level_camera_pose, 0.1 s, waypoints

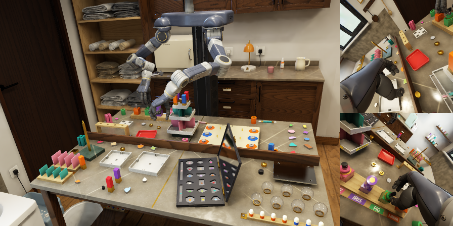R -210 634 1642, 0 100 -2, -35 -2 -94, 22, tips 15 28 125, 23 65 126, 6 65 125, -10 42 65, -22 39 59. L -99 580 1266, -2 100 -3, 98 2 -19, 46, tips 15 -16 124, 23 -77 125, 6 -78 126, -10 -40 66, -21 -39 59. Base. Camera 752, -4 40 91, 100 9 0
R448659660500600498465498406022t500500500i500500500m500500500r500500500l500500500 L475645567498600497598502481046t500500500i500500500m500500500r500500500l500500500 B500500500

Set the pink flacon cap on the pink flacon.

R446653661500600498465498406023m500499500 L482648566498600497598502481046m500501500r500500499
